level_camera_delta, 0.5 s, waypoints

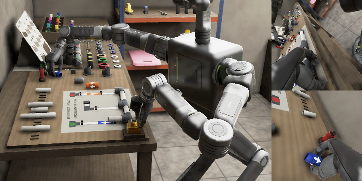R -409 681 1860, 0 100 0, -57 0 -82, 22, tips 15 28 124, 24 65 125, 7 65 125, -10 40 63, -21 39 57. L 37 677 1326, -21 98 -3, 15 0 -99, 52, tips 15 -13 124, 24 -80 126, 6 -80 125, -10 -40 66, -22 -39 59. Base. Camera 1571, 1 38 92, 100 -2 0

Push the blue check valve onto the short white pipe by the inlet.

R501493498500500500486t501511497i499493498m499494498r500500494l500501495 L500500500500500500499t500500501i500500500m500500500r500499499l500500500 B500500500
